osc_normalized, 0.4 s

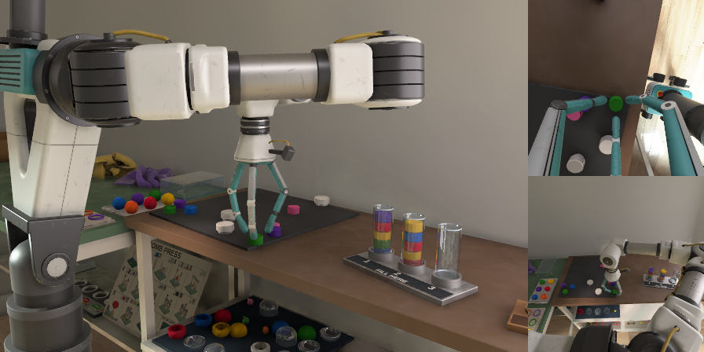R 414 -83 38, 0 0 -100, -95 31 0, 41, tips 0 -27 199, 23 14 200, -24 14 200. Base. Camera -294 -916 388, 64 73 -21, 75 -66 0

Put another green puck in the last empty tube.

[0.003, 0.002, -0.048, 0.000, 0.000, 0.000, 0.71, 0.000, 0.052, 0.006, -0.046, -0.030, 0.000, 0.047, -0.024, 0.001, 0.000, 0.000, 0.000]
